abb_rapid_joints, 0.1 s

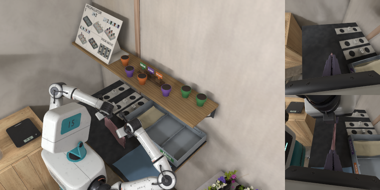R joints 111 43 -68 115 -61 79 5, 358 -27 1031, 12 56 -82, 97 -22 -2, 2. L joints 151 14 -114 103 -61 102 151, 396 158 1031, 30 52 -80, 95 -21 22, 2. Torso joints 195. Base. Camera -229 -747 2153, 55 51 -66, 68 -74 -1
T_ROB_R: MoveAbsJ [110.6,42.6,-68.4,114.7,-60.9,78.9,5.0], vmax, fine, tool0;
T_ROB_R: g_MoveTo 2.2;
T_ROB_L: MoveAbsJ [151.0,14.2,-114.2,103.5,-60.8,102.2,150.8], vmax, fine, tool0;
T_ROB_L: g_MoveTo 2.2;
Set_torso [195.1];
Set_base [0.0,0.0,0.0];

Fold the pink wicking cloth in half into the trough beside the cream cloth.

T_ROB_R: MoveAbsJ [111.5,44.5,-67.9,115.1,-59.7,79.7,8.2], vmax, fine, tool0;
T_ROB_R: g_MoveTo 3.9;
T_ROB_L: MoveAbsJ [152.0,14.3,-112.5,105.0,-63.5,99.4,150.9], vmax, fine, tool0;
T_ROB_L: g_MoveTo 2.9;
